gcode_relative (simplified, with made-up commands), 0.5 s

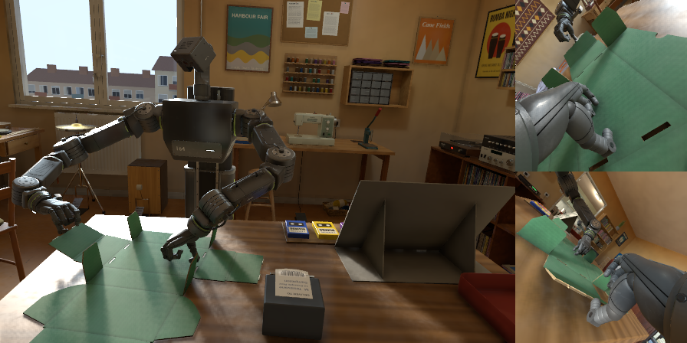R 562 -244 56, 23 55 -80, 25 76 59, 28, tips 13 12 90, 13 69 92, 5 37 62, -9 33 55, -18 33 50. L 580 74 1, 0 0 -100, -3 100 0, 30, tips 13 -10 91, 13 -68 91, 5 -37 62, -8 -34 55, -18 -33 50. Base. Camera 1424 346 494, -96 -8 -25, -10 99 6

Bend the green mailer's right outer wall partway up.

T1 G91 G1 X0.6 Y34.5 Z52.5 A0.0 B0.0 C0.0 S28.9
T1 M100 (thumb) 0.3 -1.8 1.0
T2 G91 G1 X0.0 Y0.0 Z0.0 A0.0 B0.0 C0.0 S32.3
T2 M100 (index) 0.0 -1.0 -0.7
